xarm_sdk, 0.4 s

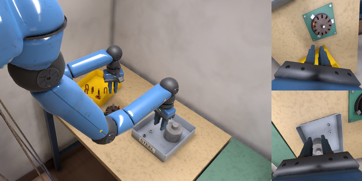R 567 -260 1015, 0 0 -100, 10 100 0, 31. L 557 59 1017, 1 0 -100, -87 49 0, 16. Base. Camera -97 -648 1810, 59 50 -63, 70 -71 10
right.set_servo_cartesian([566.5, -260.2, 1015.5, 179.8, 0.3, 174.5])
right.set_gripper_position(276)
left.set_servo_cartesian([557.4, 59.0, 1016.7, -179.8, 0.2, -119.5])
left.set_gripper_position(147)
base.move(0.0, 0.0, 0.0)

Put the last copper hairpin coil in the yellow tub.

left.set_servo_cartesian([543.6, -11.1, 992.6, -179.8, -0.1, -119.5])
base.move(0.1, 0.0, 0.0)
